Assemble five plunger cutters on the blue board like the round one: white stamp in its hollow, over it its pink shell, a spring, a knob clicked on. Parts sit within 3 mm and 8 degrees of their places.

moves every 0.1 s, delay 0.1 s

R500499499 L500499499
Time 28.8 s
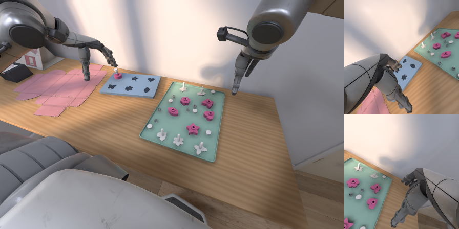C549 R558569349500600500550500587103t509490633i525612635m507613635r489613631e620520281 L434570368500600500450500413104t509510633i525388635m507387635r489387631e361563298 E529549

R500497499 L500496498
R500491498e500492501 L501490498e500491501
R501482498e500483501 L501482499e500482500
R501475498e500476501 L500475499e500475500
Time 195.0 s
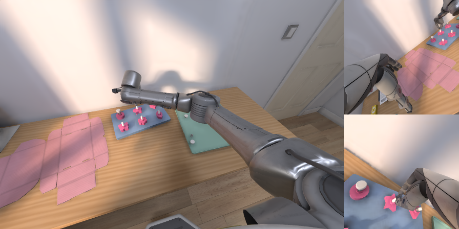C544 R446629409500600500474500596003t516534635i517561636m507547573r489545564e534584346 L361571282500600500525500403104t509510633i525388635m507387635r489387631e358564180 E485544

hold
hold
R502502500
R502505501
R501507500
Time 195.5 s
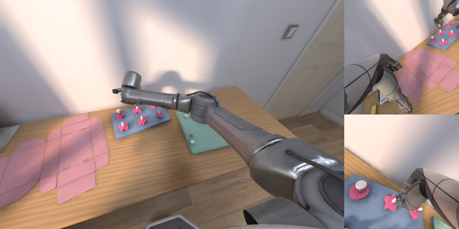C544 R447630410500600500474500596003t516534635i517561636m507547573r489545564e534585346 L361571282500600500525500403104t509510633i525388635m507387635r489387631e358564181 E485544

R501508499
R501510499
R502512500
R502511499
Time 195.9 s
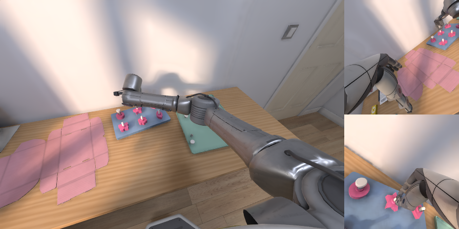C544 R446634410500600500474500596003t516534635i517561636m507547573r489545564e534587345 L361571282500600500525500403104t509510633i525388635m507387635r489387631e358564181 E485544

R501508499
R501504499
hold
R501500499
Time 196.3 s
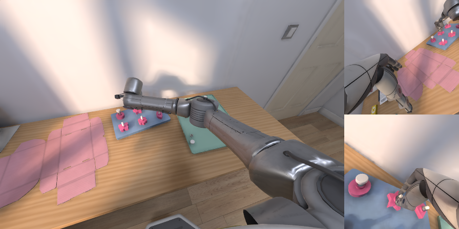C544 R446637410500600500474500596003t516534635i517561636m507547573r489545564e534589344 L361571282500600500525500403104t509510633i525388635m507387635r489387631e358564181 E485544

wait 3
Rt500504499i500497499
Rt500499500i500499500
Ri500501500
Rt500499500
Ri500501500
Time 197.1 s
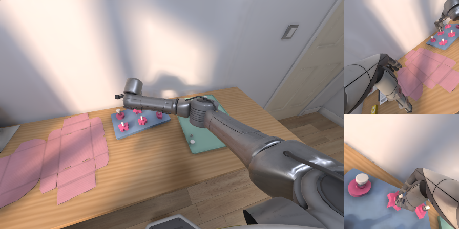C544 R446637410500600500474500596006t516533635i517562636m507547573r489545564e534589344 L361571282500600500525500403104t509510633i525388635m507387635r489387631e358564181 E485544

R502497500t500499500i500502500
R502496499t499495500i499506500
R502493499t499493499i499510499m500500502r500499503
R504485499t499492499i499511499m500500506r500499505
R509476499t499496500r500499505
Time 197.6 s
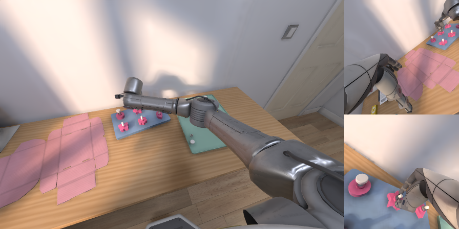C544 R447635409500600500474500596015t515527634i516570635m507547574r489544566e535588345 L361571282500600500525500403104t509510633i525388635m507387635r489387631e358564181 E485544

R524476498t500499500m500499504r500500504
R540481496t500502500m499500502e539497509
R554486495e553500507
R562490494e559502503
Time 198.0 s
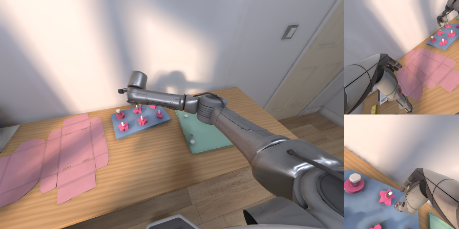C544 R461626408500600501474499596019t515526634i516575635m507547579r489544571e550586348 L361571282500600500525500403104t509510633i525388635m507387635r489387631e358564181 E485544

R566494493m500500501e561504498
R567496493e561503494
R567498493i500499500e559501491
R567499493e559499487
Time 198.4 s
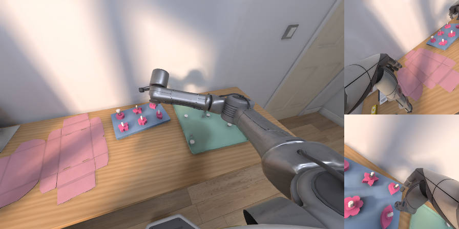C544 R484624406500600501474499596018t515526634i516575635m507547580r489544571e576588346 L361571282500600500525500403104t509510633i525388635m507387635r489387631e357564180 E485544

R568500493e559497483
R568501494e558495480
R568503494e555493477
R567504493e554491473
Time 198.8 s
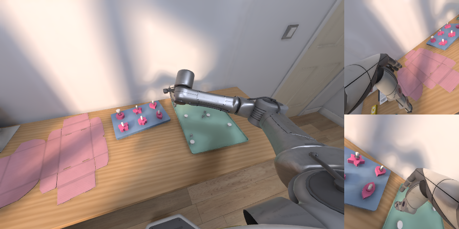C544 R515624403500600501474499596018t515526634i516575635m507547580r489544571e601586337 L360571282500600500525500403104t509510633i525388635m507387635r489387631e357564180 E485544

R566506493
R564510493
R558514494
R550518495
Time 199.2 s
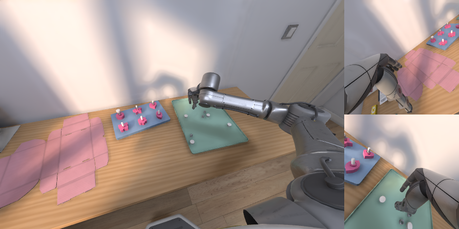C544 R538628401500600501474499596018t515526634i516575635m507547580r489544571e621582324 L360571282500600500525500403104t509510633i525388635m507387635r489387631e357564181 E485544

R536522497
R524523498
R512520498
R505514498
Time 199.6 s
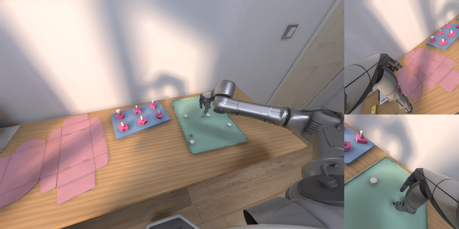C544 R552638400500600500474500596018t515526634i516575635m507547580r489544571e627584317 L360571282500600500525500403104t509510633i525388635m507387635r489387631e357564181 E485544

R501508499
hold
hold
hold
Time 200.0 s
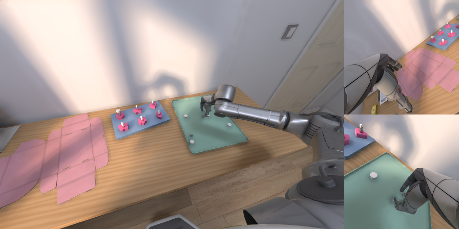C544 R552640399500600500474500596018t515526634i516575635m507547580r489544571e627585316 L360571282500600500525500403104t509510633i525388635m507387635r489387631e357564181 E485544

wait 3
R500506499t501503500i500498500
R500513499t501504500i500496500
R501516499t501504500
R501514499t501504500i500496500e498505500
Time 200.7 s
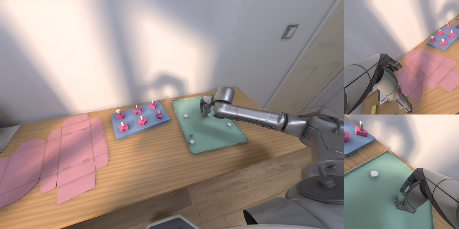C544 R552644399500600500474500596013t515530634i517572635m507547580r489544571e626587316 L360571282500600500525500403104t509510633i525388635m507387635r489387631e357564181 E485544

R501510499i500496500
R501505499t501503500i500496500
Rt500503500i500496500
R500500499t500503500i500496500
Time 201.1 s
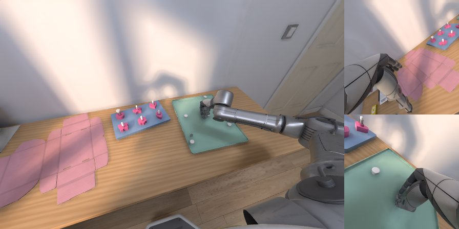C544 R552647399500600500474500596007t516534634i517568635m507547580r489544571e626588316 L360571282500600500525500403104t509510633i525388635m507387635r489387631e357564181 E485544

Rt500503500i500495500
Rt500503500i500495500
Rt501504500i501495500
Rt500502499i501497499
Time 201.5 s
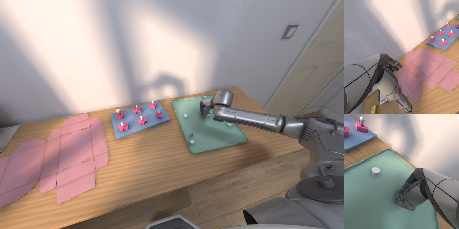C544 R552647399500600500474500596003t516536634i517564636m507547580r489544571e626588316 L360571282500600500525500403104t509510633i525388635m507387635r489387631e357564181 E485544

Rt500505498i501494497m500500497r500500497
Rt500505498
R501497499t501507499i501494499m500500496r500500497
R500487499m500500497r500500497
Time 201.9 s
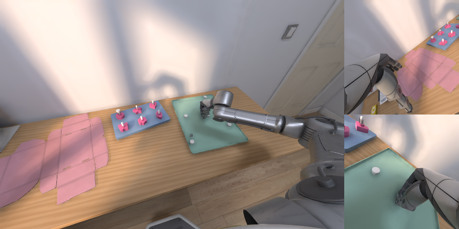C544 R552647399500600500474500596003t516536634i517563635m507547577r489544568e626588316 L360571282500600500525500403104t509510633i525388635m507387635r489387631e357564181 E485544

R499475500m500500497r500500497
R493465500m500500497r500501497
R485460499
R471459498m500501497r500501498
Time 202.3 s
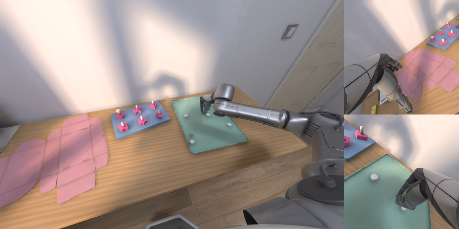C544 R548632399500600500474500596002t516537634i518563636m507547573r489545564e626582319 L360571282500600500525500403104t509510633i525388635m507387635r489387631e357564181 E485544

R457463498
R446472498
R441482498e457506533
R438490498e452508532
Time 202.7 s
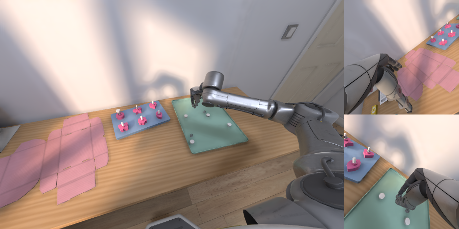C544 R528623399500600500474500596003t516537634i518563636m507548572r489545563e613583331 L360571282500600500525500403104t509510633i525388635m507387635r489387631e357564181 E485544

R437495498e448510529
R437499498e446511525
R439502498e445509522
R444504498
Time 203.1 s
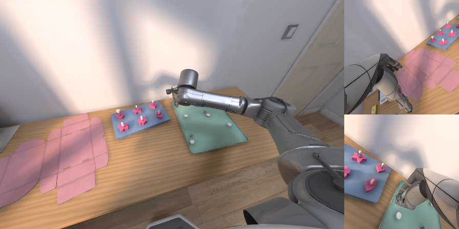C544 R502622399501600500474500596003t516537634i518563636m507548572r489545563e591587341 L360571282500600500525500403104t509510633i525388635m507387635r489387631e357564180 E485544

R451505497
R462507498
R472510498
R484511499
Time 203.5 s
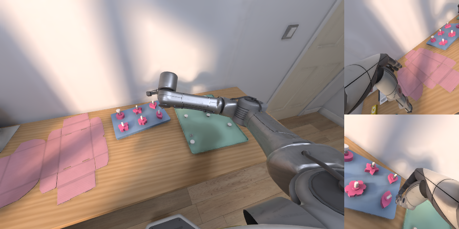C544 R485625398501600500474500596003t516537634i518563636m507548572r489545563e575590345 L361571282500600500525500403104t509510633i525388635m507387635r489387631e357564181 E485544

R493510499
R499506499
R501502499
hold
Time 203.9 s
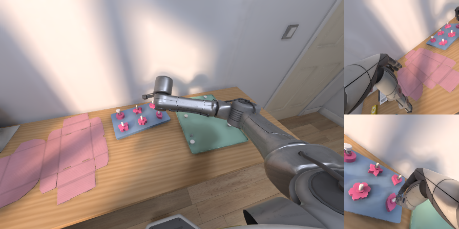C544 R482629398500600500474500596003t516537634i518563636m507548572r489545563e573592345 L361571282500600500525500403104t509510633i525388635m507387635r489387631e357564181 E485544

hold
R501502499
R501506499
R501509499
R501509500
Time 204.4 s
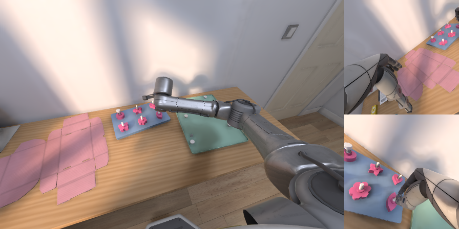C544 R482630398500600500474500596003t516537634i518563636m507548572r489545563e573593344 L360571282500600500525500403104t509510633i525388635m507387635r489387631e357564181 E485544

R501510499
R501511499
R501510499
R501508500
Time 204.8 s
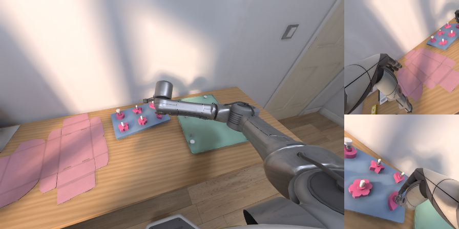C544 R482636398500600500474500596003t516537634i518563636m507548572r489545563e573596343 L360571282500600500525500403104t509510633i525388635m507387635r489387631e357564181 E485544

R501505500
hold
hold
R501501499t501503499i500497499
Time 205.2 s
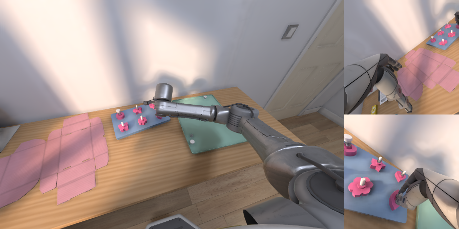C544 R482637398500600500474500596003t516536634i518563636m507548572r489545563e573596343 L360571282500600500525500403104t509510633i525388635m507387635r489387631e357564181 E485544

Rt500499500i500499500
Ri500501500
hold
R501498500t500499500i500501500
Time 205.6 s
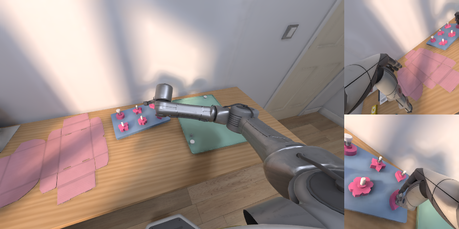C544 R482637398500600500474500596005t516535635i518564636m507548572r489545563e573596343 L360571282500600500525500403104t509510633i525388635m507387635r489387631e357564181 E485544

Ri500502500
R501496499t499495500i499506500
R502493499t499493499i499509499m500499503r500499504e501494503
R503484498t499492499i499509499m500498504r500499506
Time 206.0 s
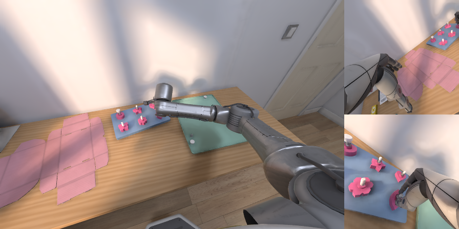C544 R482636398500600500474500596012t515530634i517570636m507548572r489545564e573595343 L360571282500600500525500403104t509510633i525388635m507387635r489387631e357564181 E485544

R507475495500498500500t499496500i499505500m500499505r500499506
R518473486500494500500m500499504
R531477477500491500500m500500502r500500502
R541485469499489500500m500500503
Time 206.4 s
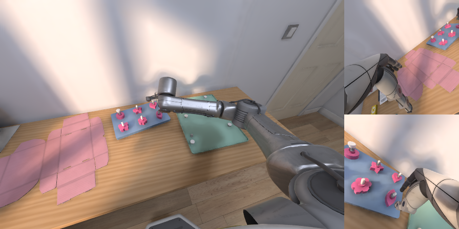C544 R489626393500600501467499594018t515526634i516575636m507546577r489544570e583591343 L361571282500600500525500403104t509510633i525388635m507387635r489387631e358564181 E485544

R546491466499487500500e556491482
R547497464499486500500m500501502e558488478
R547499464499487500500
R546503464499487500500
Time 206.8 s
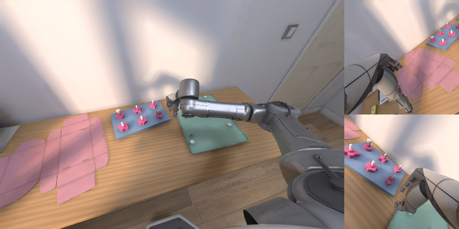C544 R507624379500600501450499587018t515526634i516575636m507547580r489544571e606587334 L360571282500600500525500403104t509510633i525388635m507387635r489387631e357564181 E485544

R546507464499487500500
R544514467499487500500
R539520470499488500500
R529526478499489500500
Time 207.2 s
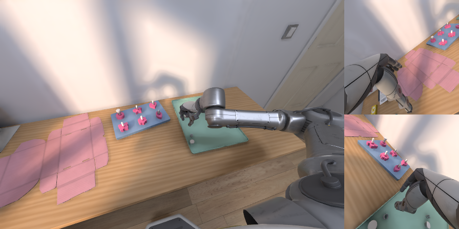C544 R525629365500600501435499576018t515526634i516575636m507547580r489544571e626582318 L360571282500600500525500403104t509510633i525388635m507387635r489387631e357564181 E485544

R518528487499491500500
R508524494
R503516497
R501508498
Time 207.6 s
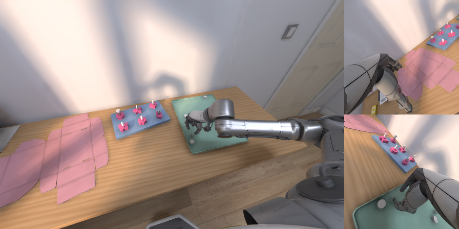C544 R529639361500600500429500571018t515526634i516575636m507547580r489544571e631584312 L360571282500600500525500403104t509510633i525388635m507387635r489387631e357564181 E485544

hold
hold
hold
R501507499t500503500i500496500
R501514498500499500500t501506500i500493500
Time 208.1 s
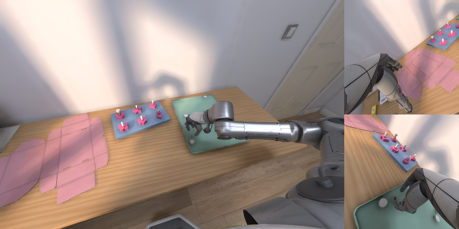C544 R529640361500600500429500571018t515526634i516575636m507547580r489544571e631585312 L360571282500600500525500403104t509510633i525388635m507387635r489387631e357564181 E485544

R501516497i500493500
R501514498t501505500i501493500
R501510499t501505500i501493500
R501505500i501493500
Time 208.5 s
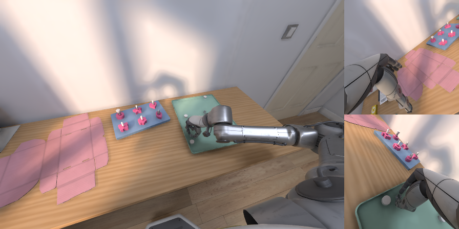C544 R529647361500600500429500570006t516534634i517565636m507547580r489544571e630589311 L360571282500600500525500403104t509510633i525388635m507387635r489387631e357564181 E485544

R501502500t501505500i501493500
R501501499t500503499i500495498
Rt501506498i501493497m500500497r500500498
Rr500500497
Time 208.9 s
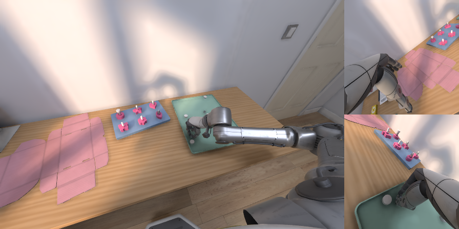C544 R529647361500600500429500570003t516535635i517562636m507547580r489544571e630589311 L360571282500600500525500403104t509510633i525388635m507387635r489387631e357564181 E485544

Rt501509498i501492498m500500496r500500497
Rt501508498m500500497r500500497
R501499499t501508498m500500497r500500497
R501488499m500500497r500500497
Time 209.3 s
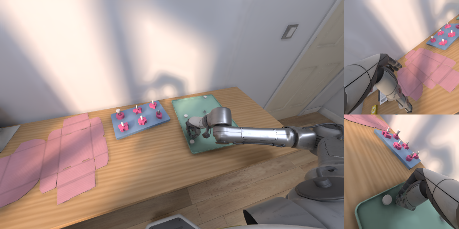C544 R529647361500600500429500570003t516535634i517562636m507547575r489544567e630589310 L360571282500600500525500403104t509510633i525388635m507387635r489387631e357564181 E485544

R499475500e501482508
R492462502t500507498m500500498r500501498e497478515
R484457505e489481522
R469458510e474490533
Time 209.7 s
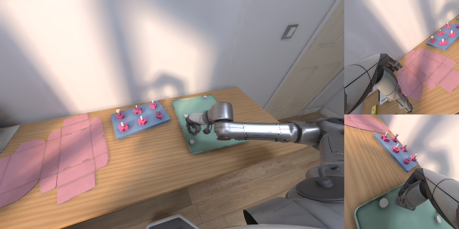C544 R527636362500600500429500570003t516535634i517562636m507547572r489545564e629582316 L360571282500600500525500403104t509510633i525388635m507387635r489387631e357564181 E485544

R455463515e459498542
R444473519e448505545
R440482520
R438490521
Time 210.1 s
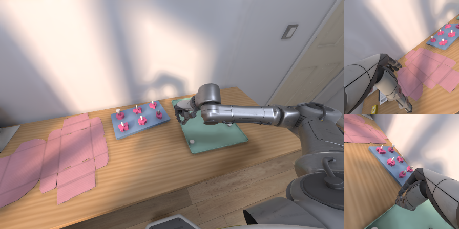C544 R508623368500600499429500570003t516535634i517562636m507547572r489545563e609583333 L360571282500600500525500403104t509510633i525388635m507387635r489387631e357564181 E485544

R437495521
R437499520
R438501520
R443504519
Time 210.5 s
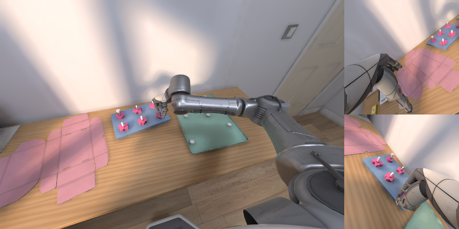C544 R481621377500600499429501570003t516535634i517562636m507547572r489545563e583586345 L360571282500600500525500403104t509510633i525388635m507387635r489387631e357564181 E485544

R450506518
R460509515
R469510511
R482512506e480504500
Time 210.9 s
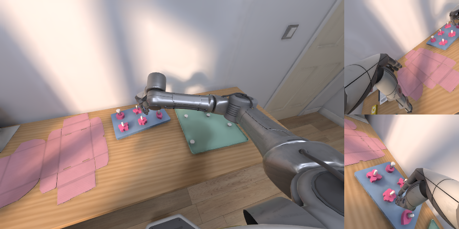C544 R460625385501600499429501570003t516535634i517562636m507547572r489545563e564587348 L361571282500600500525500403104t509510633i525388635m507387635r489387631e358564180 E485544

R493512503
R500507501
R502503500
hold
